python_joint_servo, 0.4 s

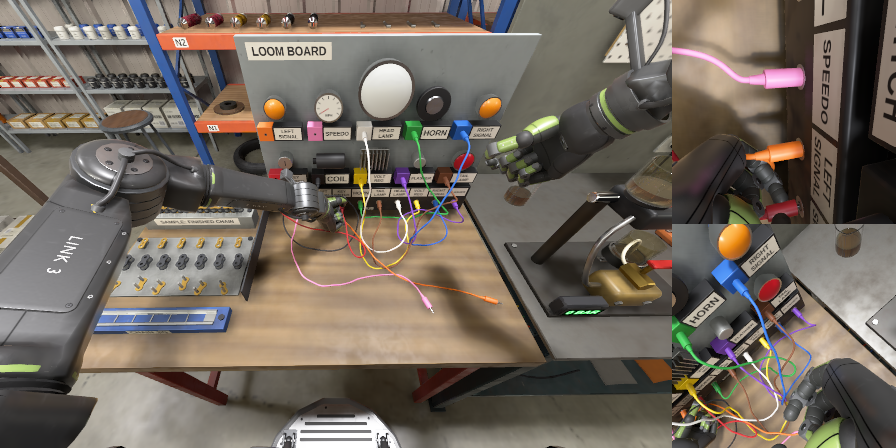R joints 107 73 -78 114 -78 82 -60, 445 -243 320, 17 81 -57, 49 -57 -66, 11, tips 18 29 107, 18 66 108, 6 43 75, -10 40 66, -22 40 60. L joints 95 13 -126 78 -113 25 34, 633 -26 49, 65 -71 -25, 1 -33 94, 0, tips 14 -36 105, 18 -57 108, 7 -45 63, -10 -43 56, -22 -42 51. Torso joints 436. Base. Head 0 47. Camera 98 -2 545, 68 0 -73, 0 -100 0
right.servo_j([1.869, 1.268, -1.366, 1.984, -1.369, 1.430, -1.045])
right.gripper.move(0.011)
right.move_thumb(0.018, 0.029, 0.107)
right.move_index(0.018, 0.066, 0.108)
right.move_middle(0.006, 0.043, 0.075)
right.move_ring(-0.010, 0.040, 0.066)
right.move_little(-0.022, 0.040, 0.060)
left.servo_j([1.652, 0.228, -2.195, 1.358, -1.980, 0.435, 0.593])
left.gripper.move(0.000)
left.move_thumb(0.014, -0.036, 0.105)
left.move_index(0.018, -0.057, 0.108)
left.move_middle(0.007, -0.045, 0.063)
left.move_ring(-0.010, -0.043, 0.056)
left.move_little(-0.022, -0.042, 0.051)
torso.move(0.436)
base.move(0.000, 0.000, 0.000)
head.move(0.000, 0.822)

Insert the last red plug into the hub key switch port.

right.servo_j([1.867, 1.265, -1.367, 1.980, -1.370, 1.429, -1.047])
right.gripper.move(0.010)
right.move_thumb(0.017, 0.028, 0.106)
right.move_index(0.018, 0.065, 0.108)
right.move_little(-0.022, 0.040, 0.059)
left.servo_j([1.655, 0.214, -2.206, 1.309, -1.910, 0.418, 0.519])
left.move_thumb(0.019, -0.053, 0.095)
left.move_index(0.022, -0.039, 0.096)
left.move_ring(-0.010, -0.042, 0.056)
left.move_little(-0.021, -0.042, 0.051)
head.move(0.002, 0.821)
